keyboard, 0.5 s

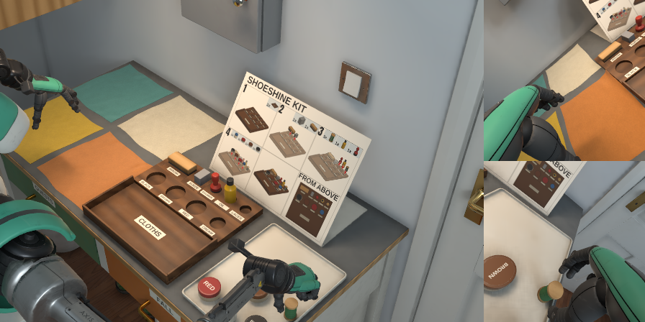R 116 1102 836, 1 100 1, 74 -1 67, 52, tips 15 13 125, 24 80 125, 6 81 126, -10 40 66, -21 40 60. L -481 959 1311, 0 100 0, -74 0 -67, 96, tips 15 12 123, 21 -106 124, 4 -106 125, -13 -107 122, -28 -104 102. Base. Camera 1172, 0 65 76, 100 -1 0

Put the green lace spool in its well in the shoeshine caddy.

R> f27 w1
